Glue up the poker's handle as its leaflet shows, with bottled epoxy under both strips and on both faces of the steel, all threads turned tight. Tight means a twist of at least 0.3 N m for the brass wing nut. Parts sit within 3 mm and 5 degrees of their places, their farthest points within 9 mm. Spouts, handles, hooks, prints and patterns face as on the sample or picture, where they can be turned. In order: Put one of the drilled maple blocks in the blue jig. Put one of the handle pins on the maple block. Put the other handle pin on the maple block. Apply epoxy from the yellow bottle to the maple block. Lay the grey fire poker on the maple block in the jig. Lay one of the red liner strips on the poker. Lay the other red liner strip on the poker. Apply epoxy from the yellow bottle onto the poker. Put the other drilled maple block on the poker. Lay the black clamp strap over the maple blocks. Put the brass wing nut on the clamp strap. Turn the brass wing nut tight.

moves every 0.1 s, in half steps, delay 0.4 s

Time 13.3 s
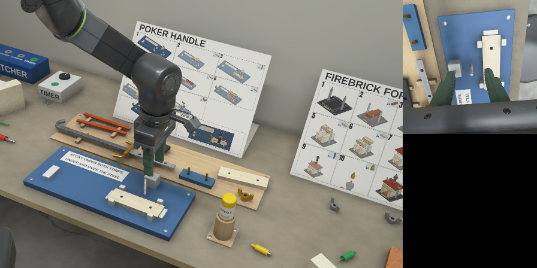C536 R492663447500600500463500407044e438539415

R531560533
R514554516
R504538505
R500516500
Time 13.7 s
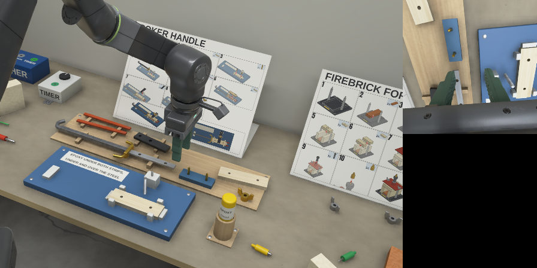C536 R507667462499600500463500407044e448550425

hold
R499498498
hold
R497502499500500500476
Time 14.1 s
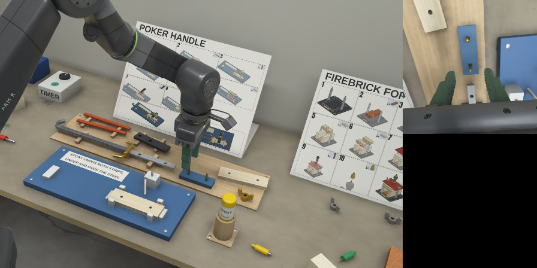C536 R510677466500600500463500407044e452556429

R497512499
R497524497
R499528496
R499526496
R499516498
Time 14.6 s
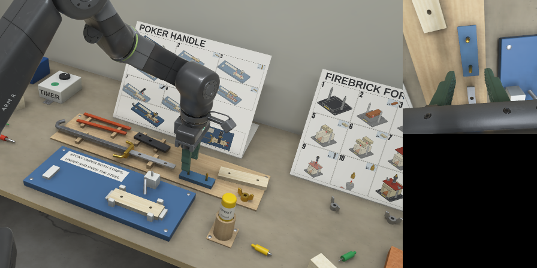C536 R510678466500600500463500407044e452557429

hold
hold
hold
R497498499
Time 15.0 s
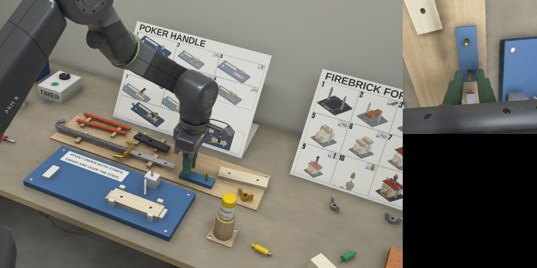C536 R510684465500600500463500407020e454560431

hold
hold
hold
R499498498500500500480
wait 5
